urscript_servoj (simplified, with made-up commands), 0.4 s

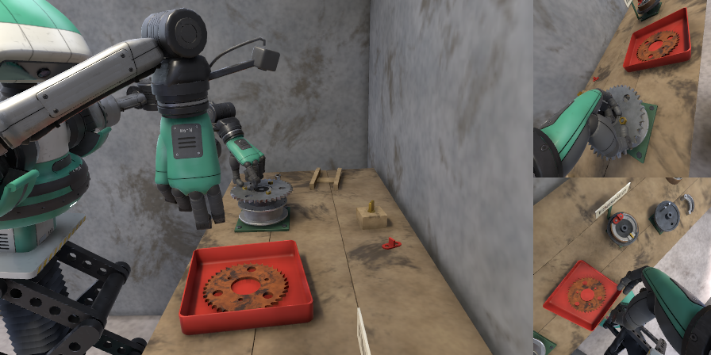R joints 113 74 -79 104 -77 111 -56, 449 -311 1059, 0 65 -76, -1 -76 -65, 39, tips 16 19 124, 24 74 125, 6 73 125, -10 40 66, -22 39 60. L joints 113 58 -106 113 95 -46 -1, 501 119 910, -1 0 -100, -59 81 0, 10, tips 17 -29 106, 17 -65 108, 6 -43 73, -10 -40 64, -21 -39 58. Torso joints 202. Base. Camera 496 -802 1249, 6 95 -32, 99 -9 -7
right: servoj([1.9783, 1.2910, -1.3748, 1.8166, -1.3423, 1.9322, -0.9762])
right: rq_move(151)
right: set_thumb([0.016, 0.019, 0.124])
right: set_index([0.024, 0.074, 0.125])
right: set_middle([0.006, 0.073, 0.125])
right: set_ring([-0.010, 0.040, 0.066])
right: set_little([-0.022, 0.039, 0.060])
left: servoj([1.9680, 1.0200, -1.8583, 1.9709, 1.6527, -0.7943, -0.0154])
left: rq_move(227)
left: set_thumb([0.017, -0.029, 0.106])
left: set_index([0.017, -0.065, 0.108])
left: set_middle([0.006, -0.043, 0.073])
left: set_ring([-0.010, -0.040, 0.064])
left: set_little([-0.021, -0.039, 0.058])
set_torso([0.202])
set_base([0.000, 0.000, 0.0000])

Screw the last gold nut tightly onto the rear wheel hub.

right: set_thumb([0.015, 0.019, 0.124])
right: set_index([0.024, 0.073, 0.125])
right: set_ring([-0.010, 0.040, 0.065])
right: set_little([-0.021, 0.039, 0.059])
left: servoj([2.0149, 0.9448, -1.8890, 2.1483, 1.0602, -1.0881, 1.1680])
left: rq_move(228)
left: set_middle([0.006, -0.043, 0.074])
left: set_ring([-0.010, -0.040, 0.066])
left: set_little([-0.021, -0.040, 0.059])
